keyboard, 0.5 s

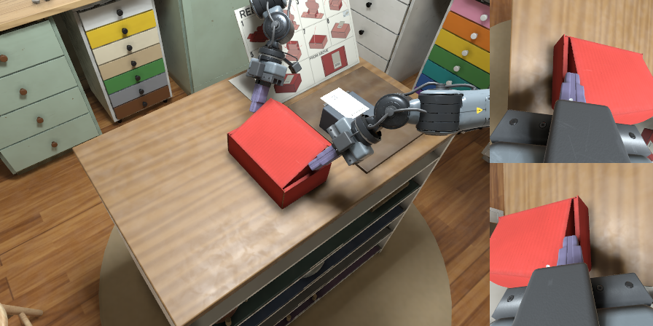R 30 675 736, -27 75 -60, -64 32 69, 0. L 166 673 544, -66 75 -6, -45 -33 83, 0. Base. Camera 787, 0 78 63, 100 0 0

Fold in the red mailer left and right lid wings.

R> d1 f4 w1 L> d1 f4 w1
